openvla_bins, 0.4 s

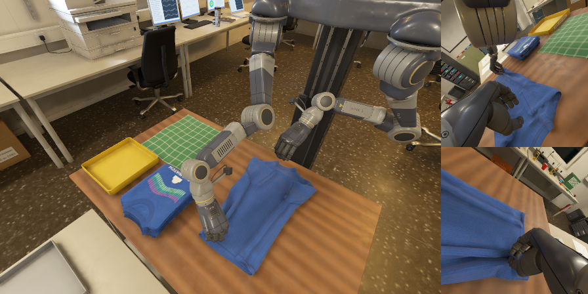R -11 275 723, -6 67 74, 54 64 -54, 2, tips 16 42 122, 20 58 125, 4 59 125, -12 56 122, -28 58 109. L 249 23 862, -10 77 63, 81 -31 50, 26, tips 15 -26 124, 21 -67 125, 4 -67 125, -12 -68 122, -28 -71 109. Base. Camera 1514, 1 -73 -68

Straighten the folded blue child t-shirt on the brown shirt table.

127 127 128 108 137 118 61 127 118 129 128 135 128 128 134 128 128 135 128 128 135 128 132 131 128 127 133 134 70 128 129 129 128 128 128 128 128 128 128 128 128 128 128 128 128 128 128
